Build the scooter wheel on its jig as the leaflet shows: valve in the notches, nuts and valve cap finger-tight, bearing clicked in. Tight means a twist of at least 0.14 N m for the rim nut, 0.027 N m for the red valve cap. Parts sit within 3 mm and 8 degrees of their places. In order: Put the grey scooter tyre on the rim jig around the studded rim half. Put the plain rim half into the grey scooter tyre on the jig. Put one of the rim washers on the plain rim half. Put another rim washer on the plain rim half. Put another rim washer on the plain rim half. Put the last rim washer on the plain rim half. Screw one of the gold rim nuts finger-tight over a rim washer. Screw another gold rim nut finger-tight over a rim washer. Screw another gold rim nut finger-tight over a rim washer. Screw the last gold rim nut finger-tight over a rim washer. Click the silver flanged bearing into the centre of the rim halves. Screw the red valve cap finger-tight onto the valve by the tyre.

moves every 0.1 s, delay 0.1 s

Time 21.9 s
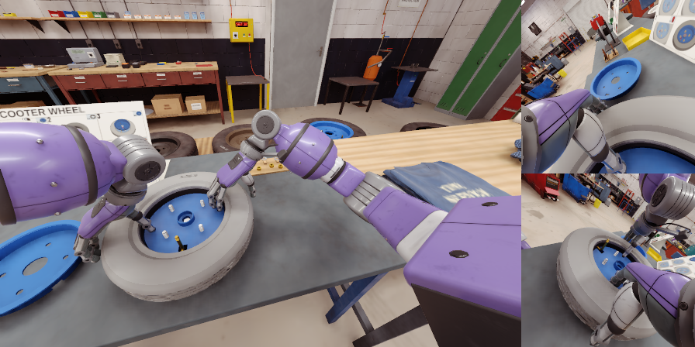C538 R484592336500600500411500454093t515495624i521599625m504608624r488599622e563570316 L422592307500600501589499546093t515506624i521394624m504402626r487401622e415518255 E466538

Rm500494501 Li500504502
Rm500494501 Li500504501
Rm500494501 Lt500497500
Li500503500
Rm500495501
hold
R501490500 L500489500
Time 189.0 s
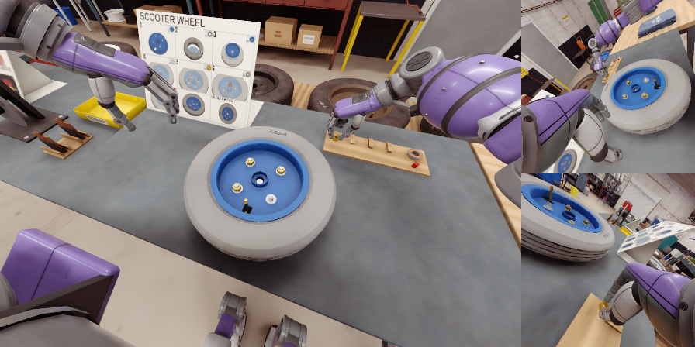C555 R559590351496600501404496526004t515532625i516559625m507544568r490541560e587535275 L448554321500600500407500464060t515491624i521415625m504416625r488415622e378530263 E519555

R474470472500493500500
R470470468500492501500t502513496m500500497r500501498
R468474467500492501500e515485487
R467477466500491500500e511486490
R465482464499491501500m500501498r500501499e508490492
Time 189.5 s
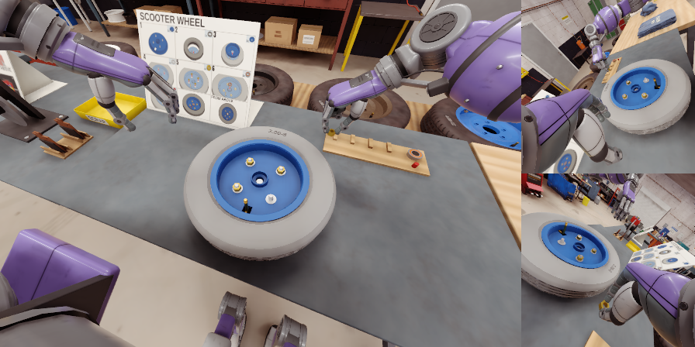C555 R546573336496600501401496514004t515532624i516559625m507544564r490542556e597526267 L448554321500600500407500464060t515491624i521415625m504416625r488415622e378530263 E519555

R464490462499490501500e505494495
R463496462499490501500e502497498
R462500462499490501500e500498500
R462500462500490501500
R464500462500490500500
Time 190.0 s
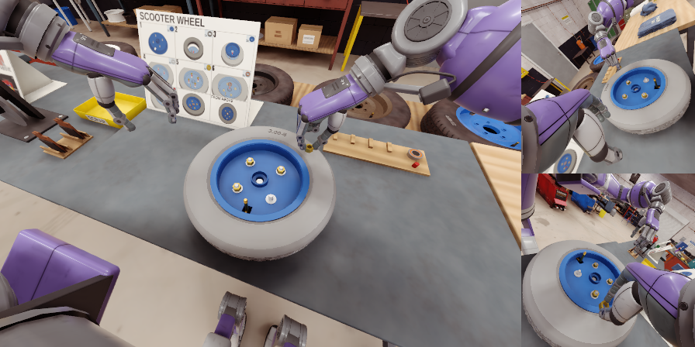C555 R526568316496600500400496496005t515532624i516559625m507545562r490543555e600522265 L448554321500600500407500464060t515491624i521415625m504416625r488415622e378530263 E519555

R463502462499490500500
R465505464499491501500e490499509
R475516474500493501500e492502507
R488529487
R496527495
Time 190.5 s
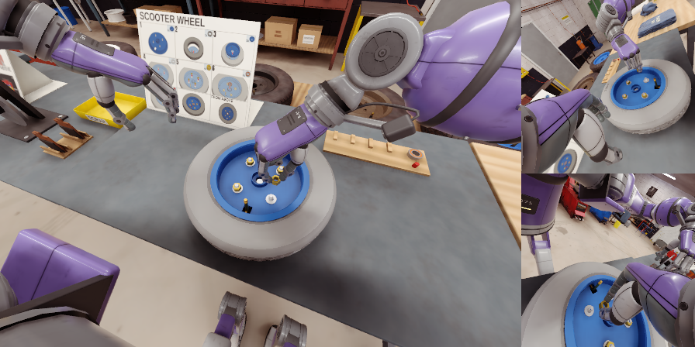C555 R508571297496600499402496479005t515532624i516559625m507545562r490543555e596522268 L448554321500600500407500464060t515491624i521415625m504416625r488415622e378530263 E519555

R499515499
R500504500
R500501500
hold
hold
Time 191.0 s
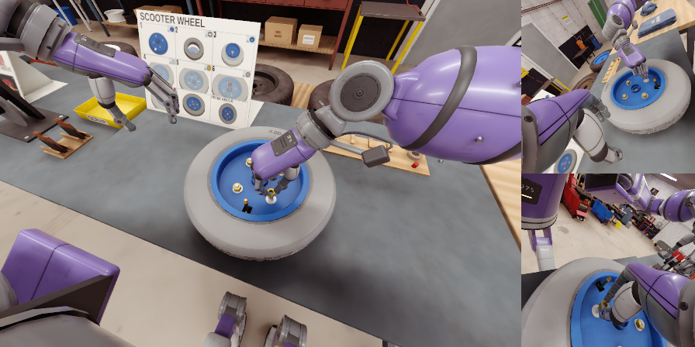C555 R507579296496600499402496479005t515532624i516559625m507545562r490543555e596527269 L448554321500600500407500464060t515491624i521415625m504416625r488415622e378530263 E519555

R500501500
R500503500
R501503500
R501503499
R500504499
R500504500
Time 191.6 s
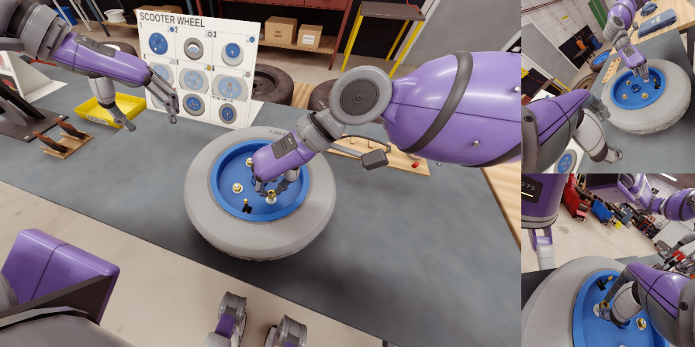C555 R507581295496600499402496479005t515532624i516559625m507545562r490543555e596527268 L448554321500600500407500464060t515491624i521415625m504416625r488415622e378530263 E519555

R500504500
R500505500
R500505500
R500505500500502500500
R500503500500516500500e507491494
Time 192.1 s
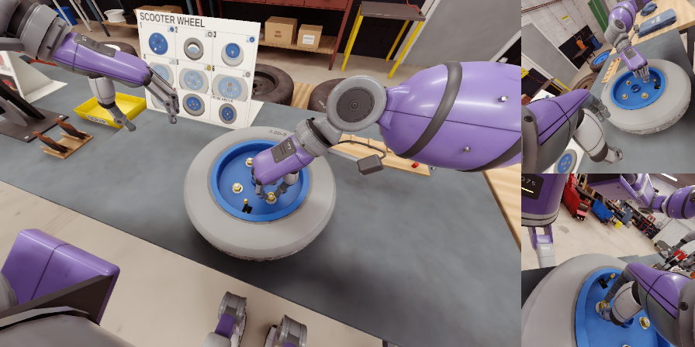C555 R507583295496600499402496479005t515532624i516559625m507545562r490543555e596529268 L448554321500600500407500464060t515491624i521415625m504416625r488415622e378530263 E519555

R501502501500532499500e510473490
R501502501500538499500
R501501500500537500500e507480491
R500501499500535501500e508504493
R500501500500529501500e506520496
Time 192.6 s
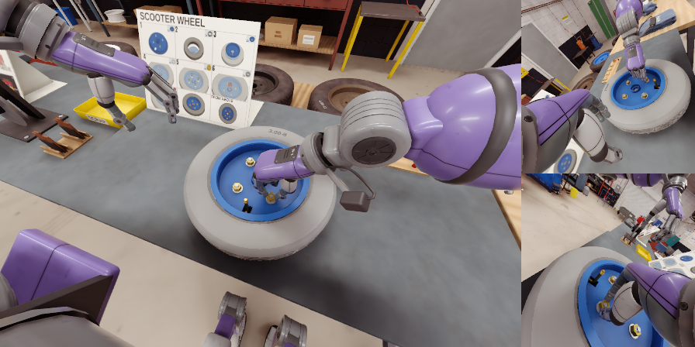C555 R507583295497600501406497535005t515532624i516559625m507545562r490543555e600518264 L448554320500600500407500464060t515491624i521415625m504416625r488415622e378530263 E519555

R500501500500517501500
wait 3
Rt502508498i501493498
Rt500501500i500499500
Rt500499500i500501500
Rt500499500i500501500
Rt500498500i500502500
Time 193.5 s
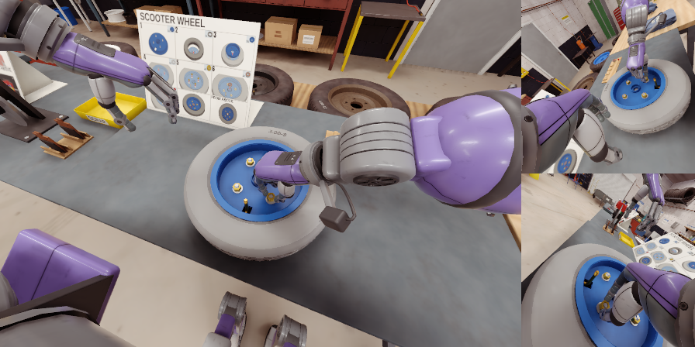C555 R507584295497600502416496554007t514530625i516560625m507545562r490543555e601524263 L448554321500600500407500464060t515491624i521415625m504416625r488415622e378530263 E519555

Rt500498500i499503500
Rt500497500
Rt501499500i500503500m500500502r500499503
Ri500502500m500497504r500499505
Rm499499505r500499506
